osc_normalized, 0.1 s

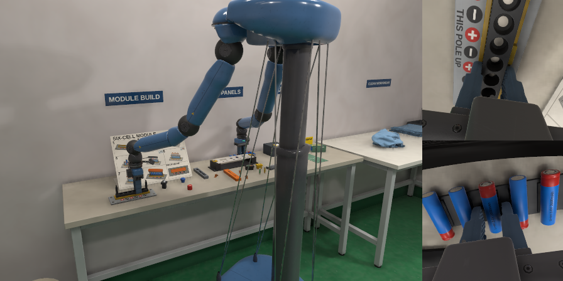R 455 -453 22, 0 0 -100, -32 -95 0, 24. L 526 382 30, -1 -1 -100, 91 -40 0, 28. Base. Camera -651 1222 645, 62 -75 -25, -77 -63 -1

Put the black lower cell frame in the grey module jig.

[0.000, 0.000, 0.000, 0.000, 0.000, 0.000, 0.70, 0.001, -0.001, 0.005, 0.000, 0.000, 0.000, 0.16, 0.000, 0.000, 0.000]
